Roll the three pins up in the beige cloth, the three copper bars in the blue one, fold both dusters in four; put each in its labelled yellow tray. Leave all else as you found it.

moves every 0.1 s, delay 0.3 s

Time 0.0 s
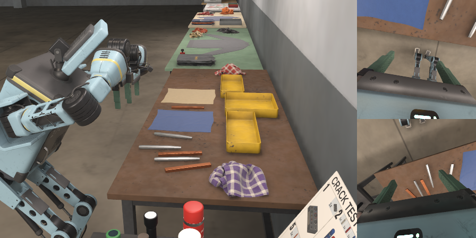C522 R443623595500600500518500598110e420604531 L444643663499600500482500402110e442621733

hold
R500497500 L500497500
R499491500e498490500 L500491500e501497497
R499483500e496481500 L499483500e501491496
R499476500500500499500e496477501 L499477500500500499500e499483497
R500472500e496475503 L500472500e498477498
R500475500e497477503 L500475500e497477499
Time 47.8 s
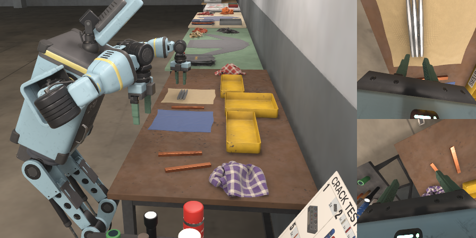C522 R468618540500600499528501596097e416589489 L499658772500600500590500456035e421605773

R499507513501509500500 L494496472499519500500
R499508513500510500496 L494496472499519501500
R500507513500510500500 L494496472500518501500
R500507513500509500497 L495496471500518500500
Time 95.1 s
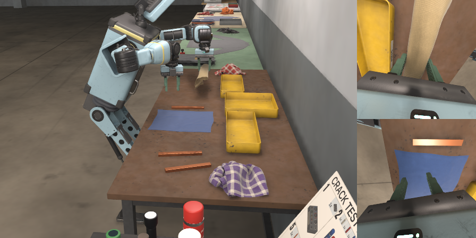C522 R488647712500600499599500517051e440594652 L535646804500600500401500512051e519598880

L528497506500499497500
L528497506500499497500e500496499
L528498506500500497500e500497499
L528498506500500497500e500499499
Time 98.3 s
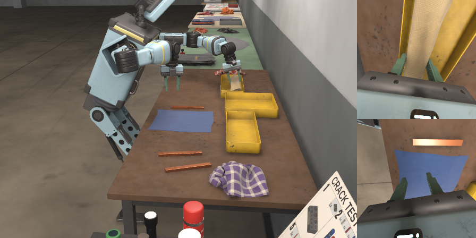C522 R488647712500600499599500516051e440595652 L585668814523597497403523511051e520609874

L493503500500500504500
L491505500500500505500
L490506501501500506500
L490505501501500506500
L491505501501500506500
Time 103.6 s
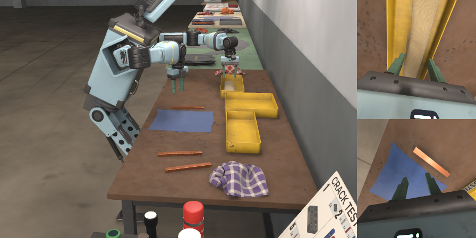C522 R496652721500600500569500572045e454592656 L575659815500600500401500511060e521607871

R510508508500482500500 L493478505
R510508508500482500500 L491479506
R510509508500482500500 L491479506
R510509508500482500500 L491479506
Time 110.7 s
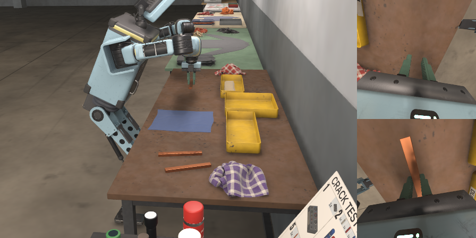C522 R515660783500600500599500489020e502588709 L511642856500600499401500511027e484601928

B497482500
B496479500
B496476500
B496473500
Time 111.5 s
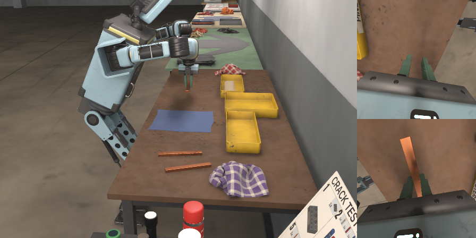C522 R510660767500600500599500489020e498588695 L507642840500600499401500511027e479601913

B494464500
B494463500
B493462500
B493461500
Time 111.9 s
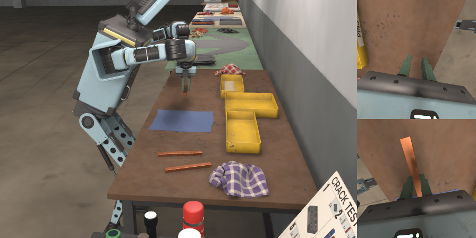C522 R506660753500600501599500489020e494588681 L503642826500600499401500511027e476601899

B494460500
B494460500
B493461500
B493462499
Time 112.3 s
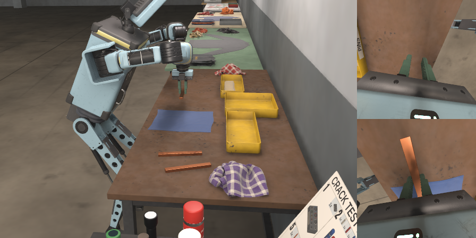C522 R502660737500600501599500489020e489588665 L498642809500600499401500511027e471601883

B494463499
B494464500
B494465500
B495467500
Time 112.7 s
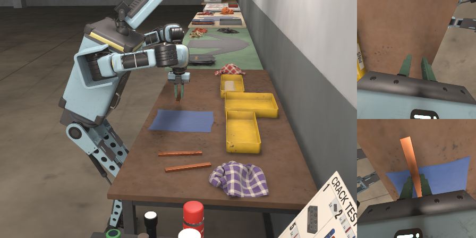C522 R497660720500600501599500489020e484588648 L493642793500600499401500511027e466601867

B495469500
B495472500
B496474500
L500500501 B496477500
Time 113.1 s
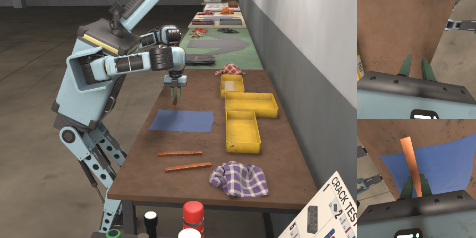C522 R493660706500600501599500489020e480588633 L489642778500600499401500511027e462601852

B496479500
B497483500
B498486500
R500499501499500500500 B498489500
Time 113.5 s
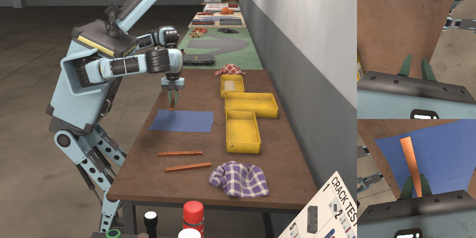C522 R490660695500600501599500489020e477588622 L486642768500600499401500511027e459601841

B499492500
hold
hold
hold
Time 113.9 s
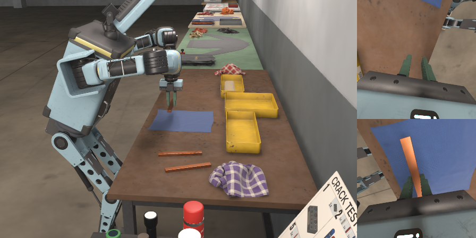C522 R488660689500600500599500489020e475588616 L484642762500600499401500511027e457601834

hold
hold
hold
hold
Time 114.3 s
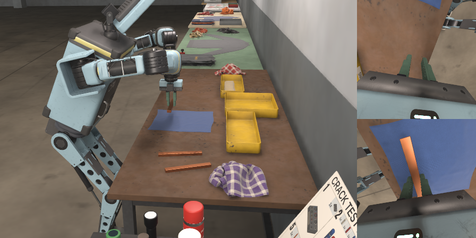C522 R488660689500600500599500489020e475588615 L484642762500600499401500511027e457601834

hold
R500506500
R499515499
R499526499
R499531499
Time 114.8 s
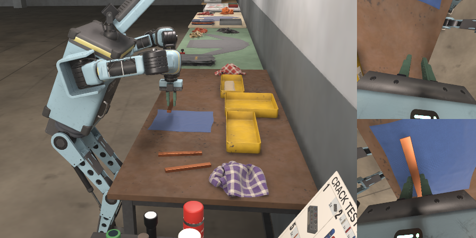C522 R488660689500600500599500489020e475588615 L484642762500600499401500511027e457601834

R500527500
R500519500
R500509500
hold
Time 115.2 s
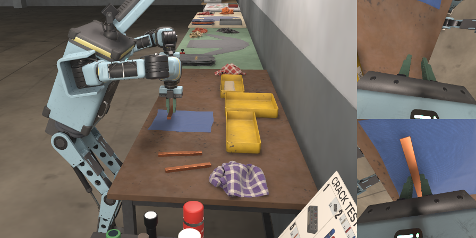C522 R488670689500600500599500489020e476594616 L484642762500600499401500511027e457601834

hold
R500499500
R500500500
R500501500
R500502500
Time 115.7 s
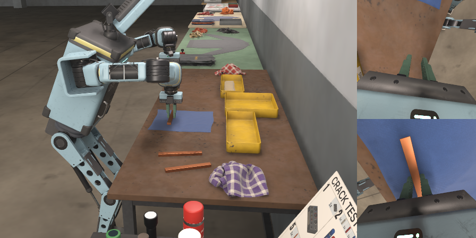C522 R488676689500600500599500489020e477597616 L484642762500600499401500511027e457601834

R500502500
R500501500
R500501500
R499501500
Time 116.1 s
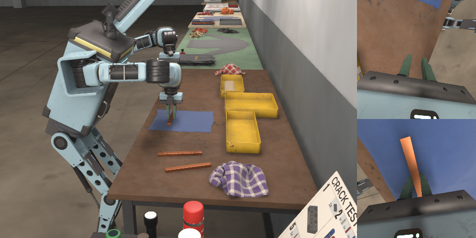C522 R488677689500600500599500489020e477598616 L484642762500600499401500511027e457601834

R499501500
R500501500
R500502500
R500502500
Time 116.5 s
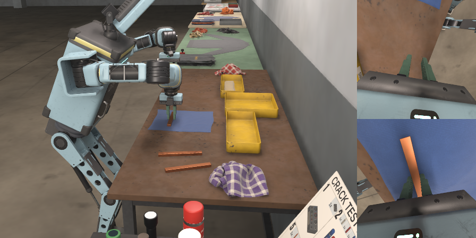C522 R488678689500600500599500489020e477599617 L484642762500600499401500511027e457601834

R500499500
hold
hold
hold
hold
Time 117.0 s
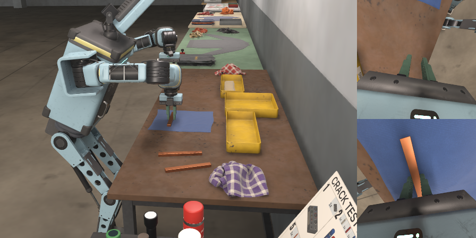C522 R488678689500600500599500489020e477599617 L484642762500600499401500511027e457601834

hold
R500500500500500500515
R500500500500501500510
hold
R500500500500500500500
hold
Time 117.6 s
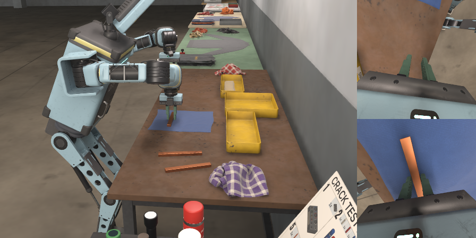C522 R488678689500600500599500488031e477599617 L484642762500600499401500511027e457601834

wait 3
R500490499500499500500
R500478498500498500500
R501469493500495500500
R501468487500492500500
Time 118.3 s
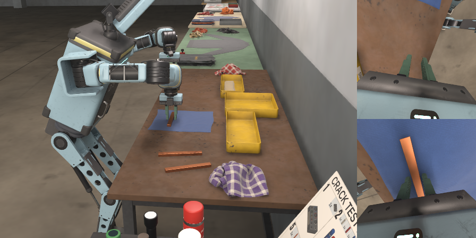C522 R488678689500600500599500488030e477599616 L484642762500600499401500511027e457601834

R503476478500488500500
R504488472500484501503
R504496467500483501500
R505498466500482500500
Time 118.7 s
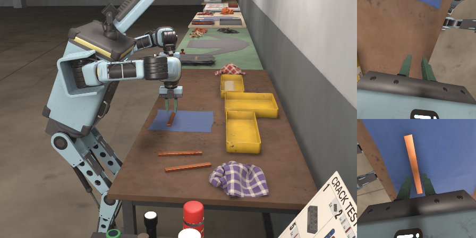C522 R488666686500600500600500495030e475593612 L484642762500600499401500511027e457601834

R505499465500482500500e484497472
R505499465499482500500e483497472
R505498465500483500500
R505499465500483500500
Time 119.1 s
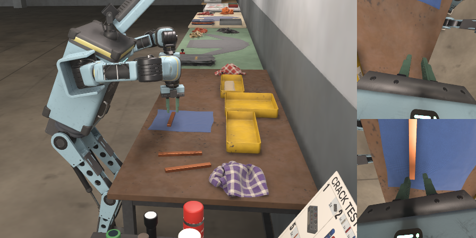C522 R490663672500600500598500520033e469592600 L484642762500600499401500511027e457601834

R505498465500482500500
R505499465499482500503
R505499465499482500500
R505499465500483500500e480501480
